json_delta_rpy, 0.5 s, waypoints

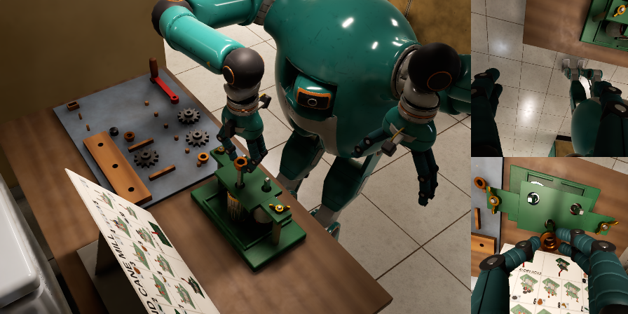R 451 67 229, -1 0 -100, -14 99 0, 20, tips 0 -20 145, 12 16 146, -12 19 146. L 323 332 306, 0 0 -100, 0 -100 0, 126, tips 0 75 145, 12 -74 147, -12 -74 147. Base. Camera 926 521 928, -49 -48 -73, -72 70 2

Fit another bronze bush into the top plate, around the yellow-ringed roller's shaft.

{"right": {"position": {"x": 0.0, "y": 0.0, "z": -11.7}, "grip": 0.04, "thumb": {"thumb_x": 0.0, "thumb_y": 9.8, "thumb_z": -3.7}, "index": {"index_x": 0.0, "index_y": -7.4, "index_z": -2.5}, "middle": {"middle_x": 0.0, "middle_y": -8.8, "middle_z": -2.9}}}
